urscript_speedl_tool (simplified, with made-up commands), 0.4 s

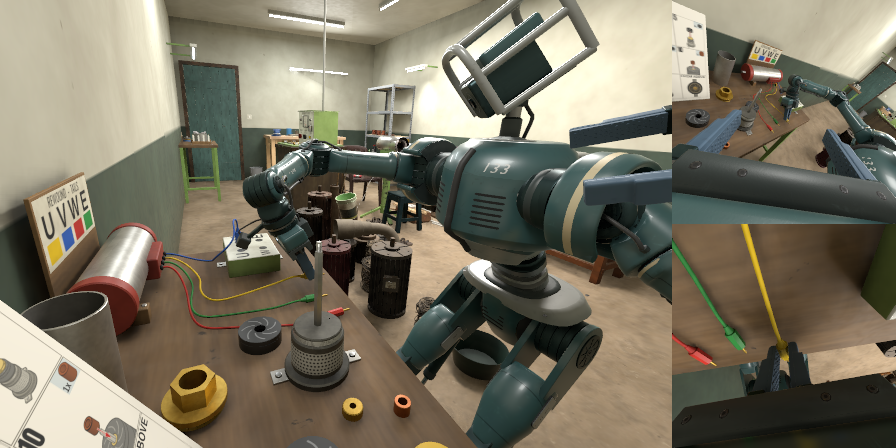R -50 312 625, 40 90 18, -44 2 90, 14. L 240 26 300, -82 27 51, 42 -33 85, 110. Base. Camera 348, 1 31 95, 100 -3 0

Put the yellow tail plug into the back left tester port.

right: speedl(in_tool([-0.022, 0.052, -0.129, 0.04, 0.71, -0.18]), a=5)
right: rq_move(240)
left: speedl(in_tool([0.000, 0.000, 0.000, 0.00, 0.00, 0.00]), a=5)
left: rq_move(0)
set_base([0.000, 0.000, 0.000])
